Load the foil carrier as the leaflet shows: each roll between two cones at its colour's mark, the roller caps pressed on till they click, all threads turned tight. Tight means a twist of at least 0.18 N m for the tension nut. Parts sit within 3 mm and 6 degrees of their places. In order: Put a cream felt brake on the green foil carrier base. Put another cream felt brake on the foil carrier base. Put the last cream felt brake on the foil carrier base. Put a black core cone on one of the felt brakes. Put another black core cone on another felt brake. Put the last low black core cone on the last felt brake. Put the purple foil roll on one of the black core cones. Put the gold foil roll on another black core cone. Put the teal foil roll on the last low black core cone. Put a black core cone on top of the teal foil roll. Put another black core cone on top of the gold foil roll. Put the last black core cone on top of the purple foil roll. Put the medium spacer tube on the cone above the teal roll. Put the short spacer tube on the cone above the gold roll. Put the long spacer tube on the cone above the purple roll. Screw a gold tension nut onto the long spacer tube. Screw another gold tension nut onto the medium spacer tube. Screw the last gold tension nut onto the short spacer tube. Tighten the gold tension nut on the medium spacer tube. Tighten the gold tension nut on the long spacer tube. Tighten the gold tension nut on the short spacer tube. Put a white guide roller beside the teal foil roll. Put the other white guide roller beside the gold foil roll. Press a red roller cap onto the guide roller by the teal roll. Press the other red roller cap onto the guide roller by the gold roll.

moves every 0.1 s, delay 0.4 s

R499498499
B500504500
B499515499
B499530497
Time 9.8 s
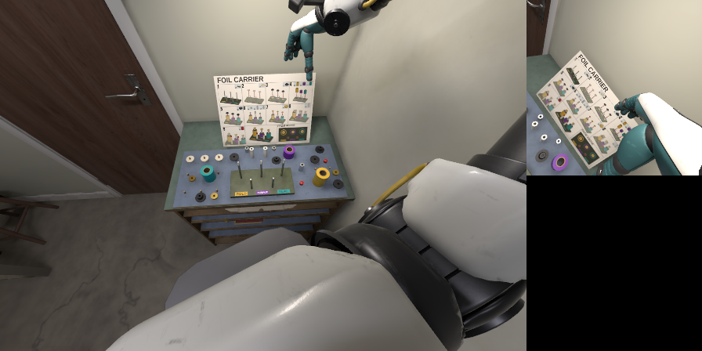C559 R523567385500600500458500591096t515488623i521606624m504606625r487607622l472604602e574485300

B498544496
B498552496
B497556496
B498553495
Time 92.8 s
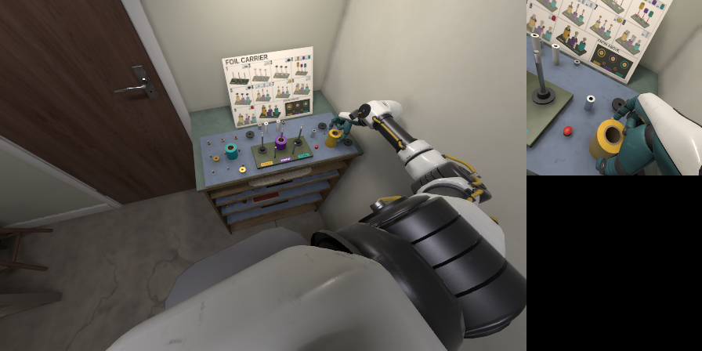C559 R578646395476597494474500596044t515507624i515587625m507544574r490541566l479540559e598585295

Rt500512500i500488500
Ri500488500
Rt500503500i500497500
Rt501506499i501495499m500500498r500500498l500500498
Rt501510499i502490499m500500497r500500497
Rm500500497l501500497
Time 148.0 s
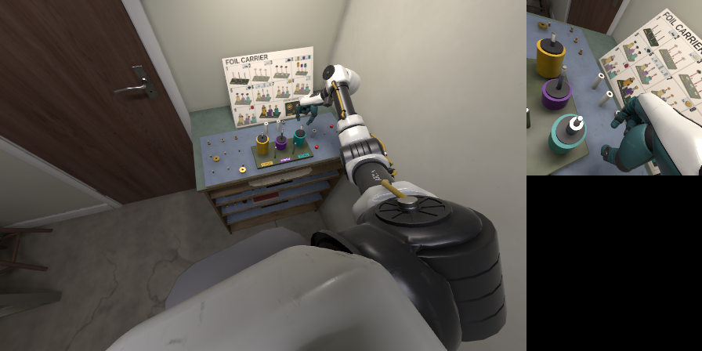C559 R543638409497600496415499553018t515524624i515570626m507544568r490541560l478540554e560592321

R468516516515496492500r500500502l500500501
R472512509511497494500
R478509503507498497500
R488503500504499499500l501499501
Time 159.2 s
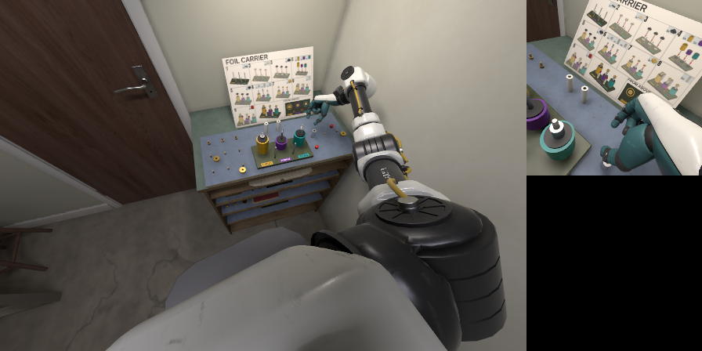C559 R555638408469593480447500585019t515523625i515570626m506544573r490541565l479539559e568588320

R499498498
hold
R500499498
R499507497
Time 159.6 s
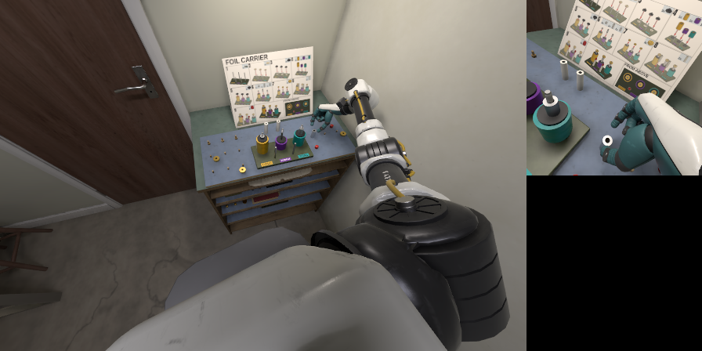C559 R559645407467593482450500587019t515523625i515570626m507544574r490540566l479539559e570589318

R499515496
R498516496
R499512498500500500500
R499505498
hold
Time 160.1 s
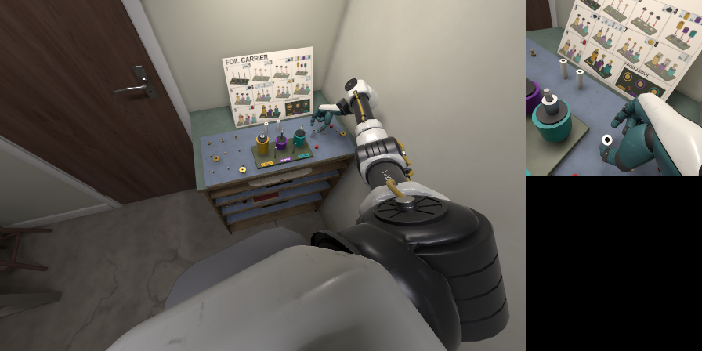C559 R559647407468593482450500587019t515523625i515570626m507544574r490540566l479539559e570589319

hold
hold
hold
hold
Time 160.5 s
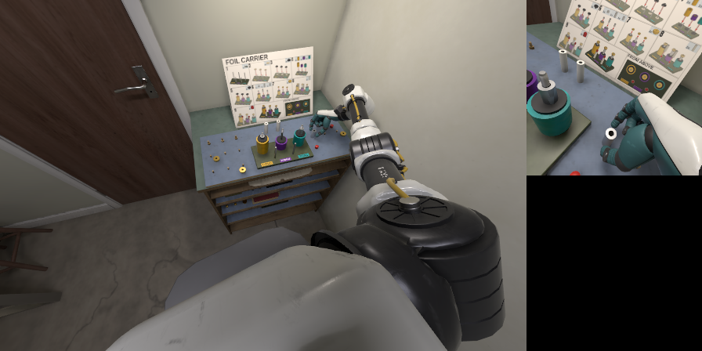C559 R559653406467593481450500587019t515523625i515570626m507544574r490540566l479539559e566588321

R499497496
hold
hold
R499497497
hold
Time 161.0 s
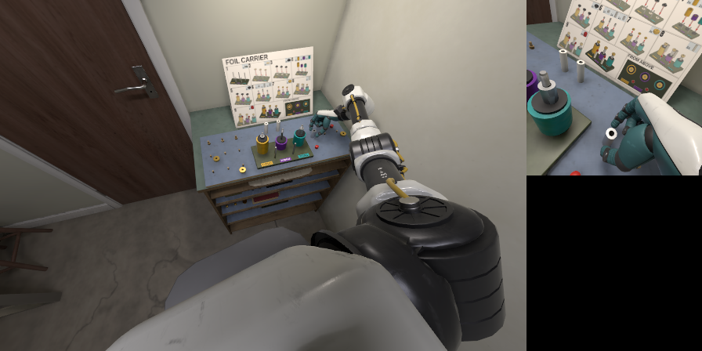C559 R559653406468593481450500587019t515523625i515570626m507544574r490540566l479539559e566588321

Rt500507500i500493500
Rt500513500i501487500
Rt500510500i501490500
Rt500505498i501494498m500500499r500500499
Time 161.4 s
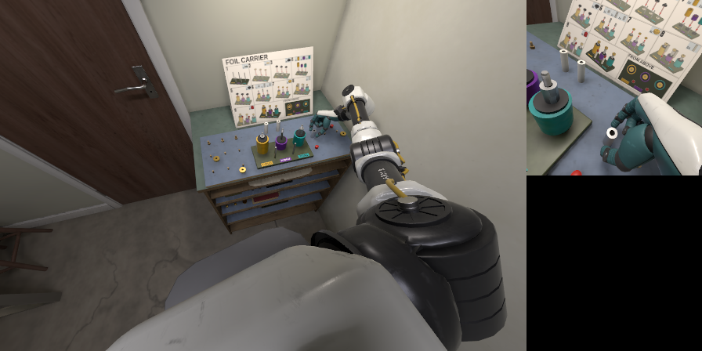C559 R559653406467593481450500587019t515523625i515570626m507544574r490540566l479539559e567589320

Rt501508497i502490496m500500497r500500497l500500498
Rt501512496i502488496l501500497
Rm500500497r500500497
Ri501490497m500500497r500500497l501501497
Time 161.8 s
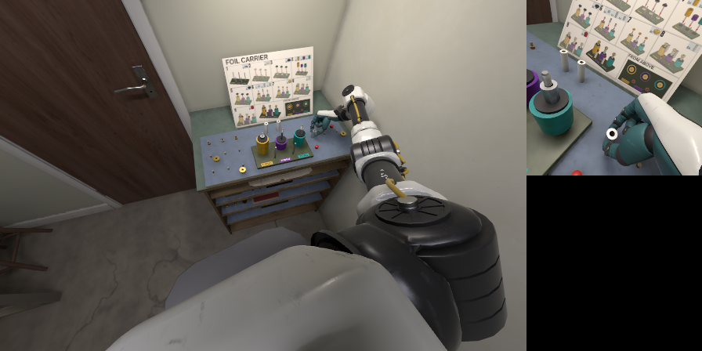C559 R559653406467593481450500587006t515532625i515562626m507544574r490540566l479539559e567589320

Rm500500497r500500497
Rm500500497r500500497l500500498
Rm500500497r500500497l500500498
hold
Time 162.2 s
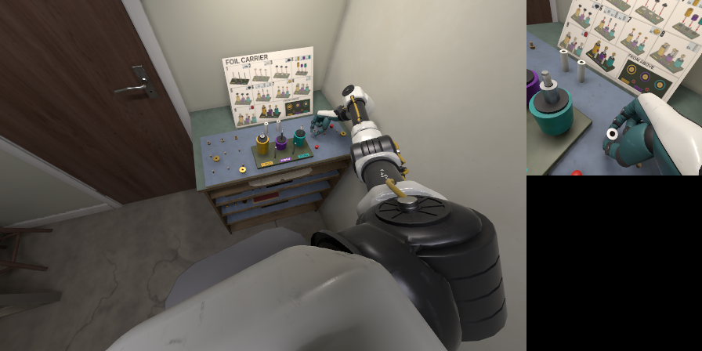C559 R559653406467593481450500587004t515532624i516560625m507544571r490540563l479539557e567589320

R499493498m500500497r499501498l500501498
R499488498
R500484497m500500497l500501498
R499482497t502511497m500501498r500501499
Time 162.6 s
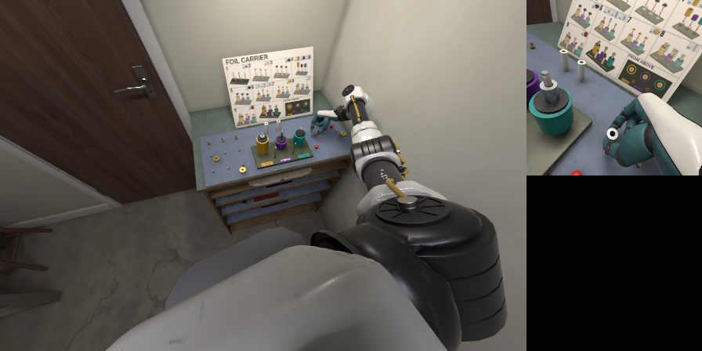C559 R559653406467593481450500587005t515532624i516560625m507544568r491540559l479540554e567589320

R493482502500499500500
R484483506500498500500
R471478508500494500500t501511497m500500499r500501499l500501500
R461472506500491500500
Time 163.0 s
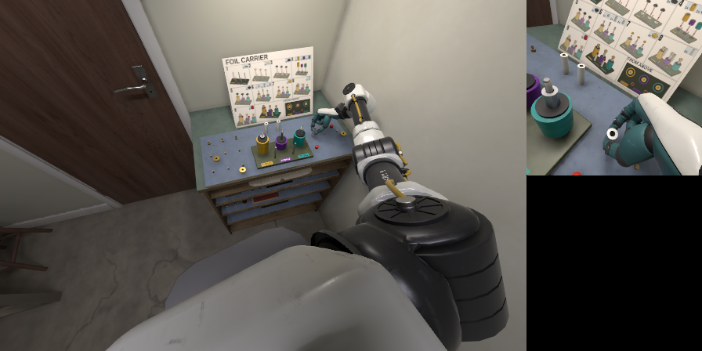C559 R559650406468593481450500587005t515532624i516560625m507544565r490541557l478541552e569590318

R456465501500488500500
R456464493500488500500
R457463486500488500500
R459464480500488500500
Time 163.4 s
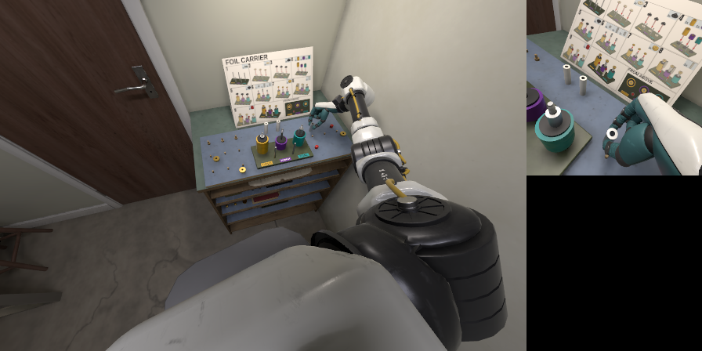C559 R553643408468593480447500585005t515532624i516560625m507545563r490542557l478541551e567589320

R462465475500488500500
R465469470500488501500
R471477466499489501500
R479487465499490500500
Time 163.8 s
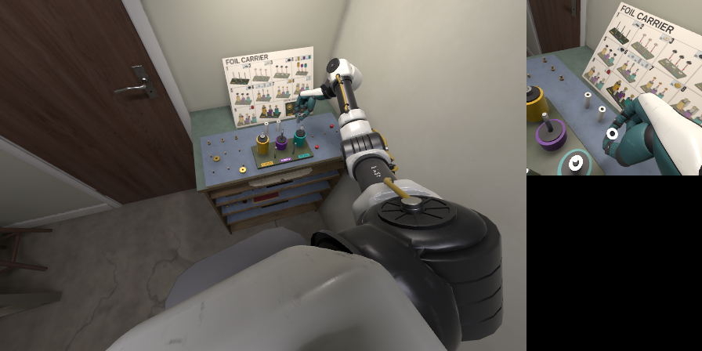C559 R536629407472593475433500575005t515532624i516560625m507545562r490542556l478542551e561590322

R488498472499493500500
R495505482
R499505491499499501500
hold
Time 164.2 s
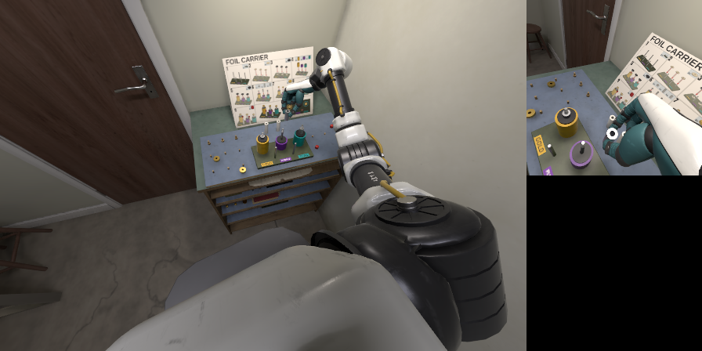C559 R522617395477593471422500563005t515533624i516560625m507545562r490542556l478542551e561594319

hold
hold
hold
hold
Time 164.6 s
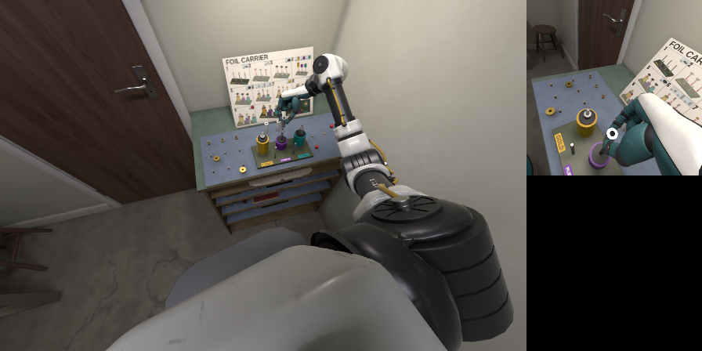C559 R519618388479593469418500558005t515533624i516560625m507545562r490542556l478542551e564598315

R501499499
R501499500
R500499500
hold
hold
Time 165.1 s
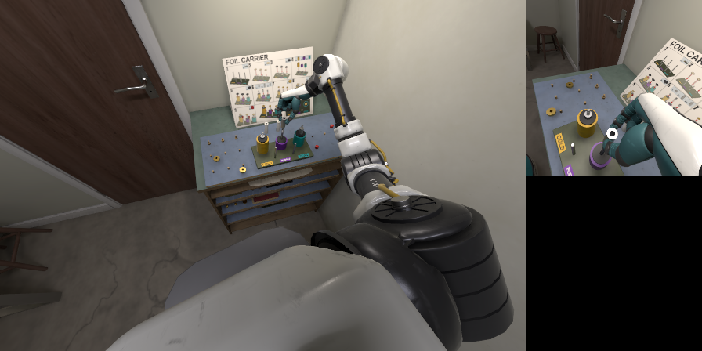C559 R519618387478593469418500557005t515533624i516560625m507545562r490542556l478542551e564597315

R499498498501500500500
R499499498
R500502497
R500503496
hold
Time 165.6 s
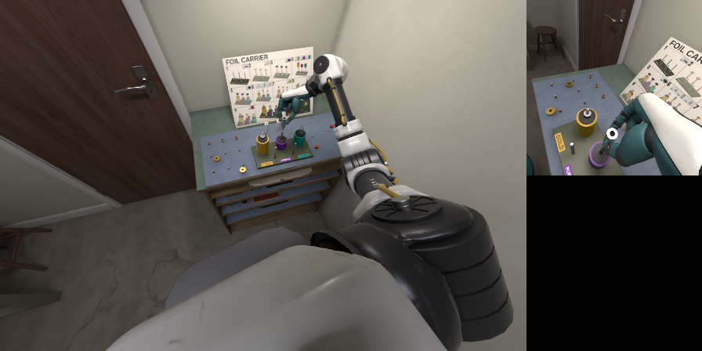C559 R519619388478593469418500557005t515533624i516560625m507545562r490542556l478542551e564597315

R499500498
R499502499
R499508499500500499500
R499514499501500498500
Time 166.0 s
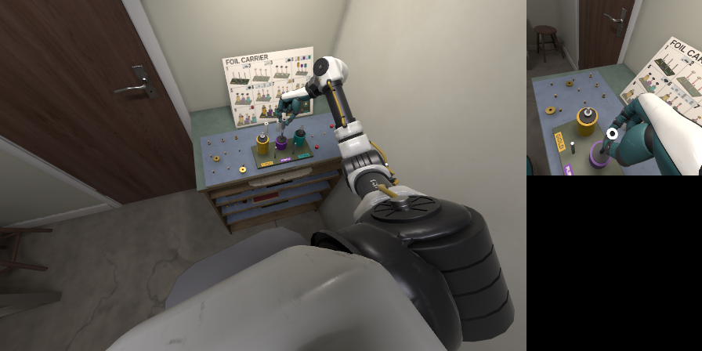C559 R519620387478593469418500557005t515533624i516560625m507545562r490542556l478542551e564598315

R498519498501500498500
R499523498
R499524498
R500522499
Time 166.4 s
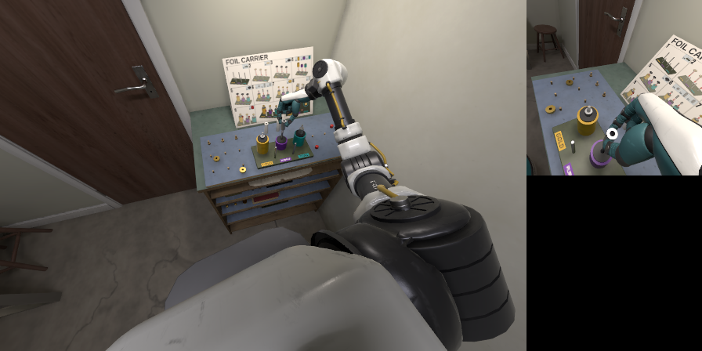C559 R519622387479593469418500557005t515533624i516560625m507545562r490542556l478542551e564599314

R499515498
R499507498
hold
hold
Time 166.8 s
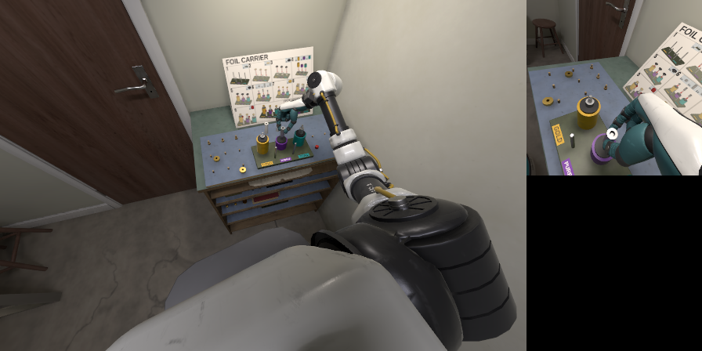C559 R519632387480593470418501557005t515533624i516560625m507545562r490542556l478542551e562602312

hold
R500497499t501506499i501495499
R500494499t501500500i500499500
R500487499t500498500i500502500
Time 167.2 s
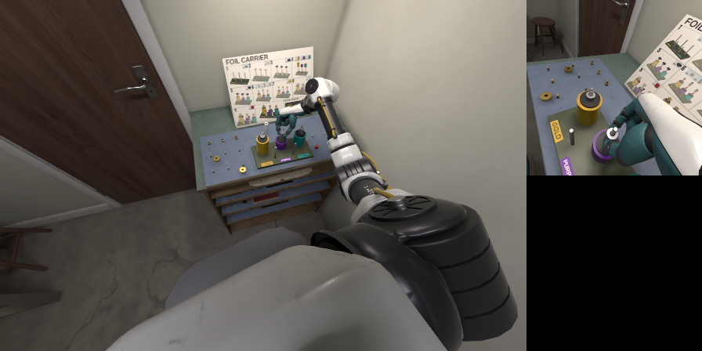C559 R519636387480593470418501557005t515533624i516560625m507545562r490542556l478542551e561603311

R498480498501498499500t500496500i500504500
R494470495503495498500t500490500i500511500m500500502r500499502l500499501
R489464491504492498500t500487500i500514500m500497504r500497503l501498505
R482467486505491498500t500491500i500510500m499500507r500499506l500499503
R474477480505490497500m499500506r500499504l501499505
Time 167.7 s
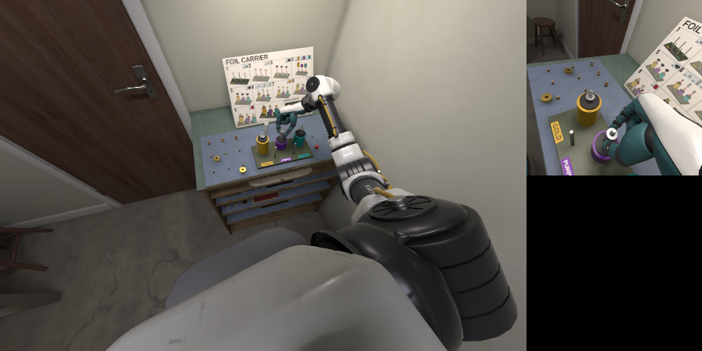C559 R519633387481593470418501557008t516531624i515562626m507545562r490542556l478542551e561602312

R464489473505489497500m500500506r500500503l501499504
R457498468506488497500m500499505r500500502
R455508465507487498500r500500502l500499502
R456515465507486498500r500500502
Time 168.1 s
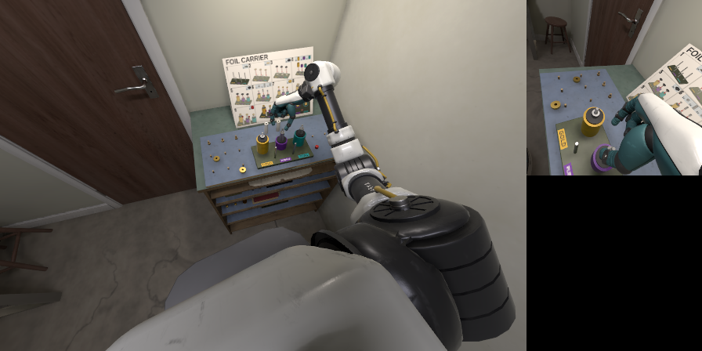C559 R514621383486596474412501548025t515519624i516575626m506544568r490540561l478540555e561601313

R458522467507487498500r500500502l500500501
R459526469508487498500r500500502
R464533472508487499500
R470539476508487499500
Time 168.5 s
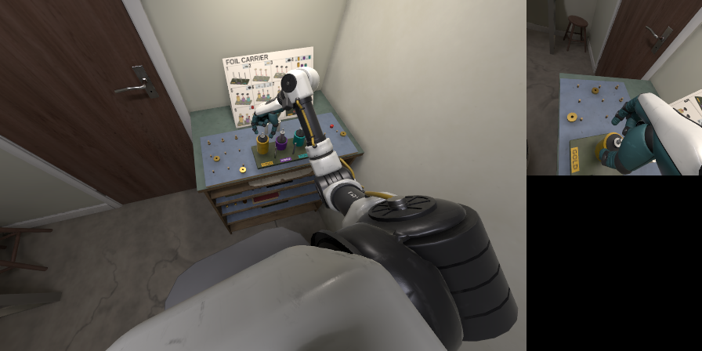C559 R497622371494598482405500532026t515518624i516575626m506543574r490540564l479539559e548609309

R480543483507487499500
R488542489507489499500
R495533495505493500500
R498521497502496500500
